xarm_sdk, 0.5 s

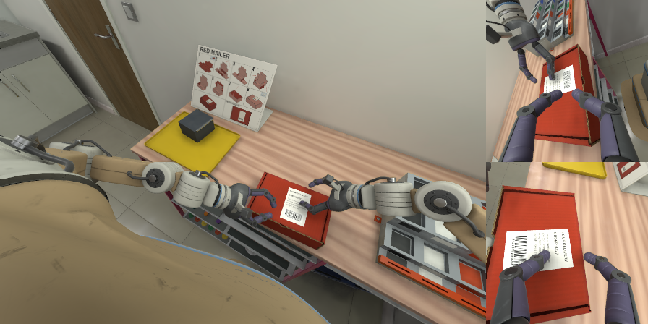R 427 -1 978, 14 63 -77, 99 -3 15, 54, tips 0 -35 147, 0 35 147. L 300 81 1015, 44 -69 -57, -83 -7 -56, 14, tips 0 16 146, 0 -15 147. Base. Head 31 53. Camera 79 39 1520, 52 31 -80, 51 -86 0
right.set_servo_cartesian([427.5, -0.7, 978.0, 168.6, -38.5, 95.6])
right.set_gripper_position(362)
right.move_thumb(0.0, -35.3, 146.8)
right.move_index(0.0, 35.1, 146.7)
left.set_servo_cartesian([300.2, 80.8, 1014.5, -135.4, -37.1, -116.0])
left.set_gripper_position(97)
left.move_thumb(0.0, 15.9, 145.9)
left.move_index(0.0, -15.1, 147.0)
base.move(0.0, 0.0, 0.0)
head.move(30.7, 52.7)

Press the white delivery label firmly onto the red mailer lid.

right.set_servo_cartesian([380.8, 8.6, 979.8, 167.5, -38.3, 96.4])
right.set_gripper_position(366)
right.move_thumb(0.0, -35.3, 145.8)
right.move_index(0.0, 35.4, 146.7)
left.set_servo_cartesian([298.4, 151.4, 1030.7, -135.3, -37.1, -116.1])
left.set_gripper_position(92)
left.move_thumb(0.0, 15.6, 146.6)
left.move_index(0.0, -15.0, 147.0)
base.move(0.0, -0.1, 0.0)
